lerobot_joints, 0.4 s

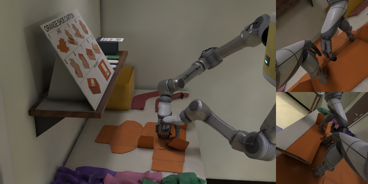R joints 31 49 -56 100 78 -47 -43, 535 -185 17, 3 3 -100, 14 99 3, 101, tips 9 -8 133, 25 108 135, 7 110 135, -11 109 131. L joints 20 8 -61 90 -18 -60 57, 542 -89 36, 20 -8 -98, -92 32 -22, 36, tips 14 -16 120, 16 -88 128, 7 -47 80, -10 -44 71. Torso joints 850. Base. Camera 673 1338 803, 0 -94 -35, -100 -1 1
{"right_j1.pos": 30.8, "right_j2.pos": 48.7, "right_j3.pos": -55.8, "right_j4.pos": 100.0, "right_j5.pos": 78.2, "right_j6.pos": -47.0, "right_j7.pos": -43.2, "right_grip.pos": 97, "right_thumb_x.pos": 9.1, "right_thumb_y.pos": -8.1, "right_thumb_z.pos": 132.7, "right_index_x.pos": 25.4, "right_index_y.pos": 108.1, "right_index_z.pos": 134.8, "right_middle_x.pos": 6.7, "right_middle_y.pos": 109.7, "right_middle_z.pos": 135.5, "right_ring_x.pos": -11.4, "right_ring_y.pos": 109.3, "right_ring_z.pos": 131.3, "left_j1.pos": 20.4, "left_j2.pos": 7.7, "left_j3.pos": -61.0, "left_j4.pos": 90.3, "left_j5.pos": -18.2, "left_j6.pos": -60.3, "left_j7.pos": 57.0, "left_grip.pos": 34, "left_thumb_x.pos": 14.1, "left_thumb_y.pos": -15.5, "left_thumb_z.pos": 120.5, "left_index_x.pos": 16.2, "left_index_y.pos": -87.7, "left_index_z.pos": 128.4, "left_middle_x.pos": 7.0, "left_middle_y.pos": -47.1, "left_middle_z.pos": 80.3, "left_ring_x.pos": -10.5, "left_ring_y.pos": -43.5, "left_ring_z.pos": 71.3, "t1.pos": 850.1, "forward.pos": 0.0, "left.pos": 0.0, "turn_left.pos": 0.0}

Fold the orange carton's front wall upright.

{"right_j1.pos": 31.4, "right_j2.pos": 47.1, "right_j3.pos": -57.3, "right_j4.pos": 97.7, "right_j5.pos": 76.2, "right_j6.pos": -48.2, "right_j7.pos": -41.4, "right_grip.pos": 96, "right_thumb_x.pos": 10.1, "right_thumb_y.pos": -2.1, "right_thumb_z.pos": 134.7, "right_index_x.pos": 25.3, "right_index_y.pos": 108.1, "right_index_z.pos": 134.8, "right_middle_x.pos": 8.4, "right_middle_y.pos": 118.5, "right_middle_z.pos": 136.9, "right_ring_x.pos": -11.4, "right_ring_y.pos": 109.7, "right_ring_z.pos": 131.3, "left_j1.pos": 19.8, "left_j2.pos": 8.3, "left_j3.pos": -60.8, "left_j4.pos": 94.1, "left_j5.pos": -19.7, "left_j6.pos": -62.2, "left_j7.pos": 57.4, "left_grip.pos": 43, "left_thumb_x.pos": 11.6, "left_thumb_y.pos": -6.5, "left_thumb_z.pos": 126.6, "left_index_x.pos": 16.1, "left_index_y.pos": -87.7, "left_index_z.pos": 128.4, "left_middle_x.pos": 7.0, "left_middle_y.pos": -47.1, "left_middle_z.pos": 80.3, "left_ring_x.pos": -10.4, "left_ring_y.pos": -43.5, "left_ring_z.pos": 71.4, "t1.pos": 848.2, "forward.pos": 0.0, "left.pos": -0.1, "turn_left.pos": 0.0}
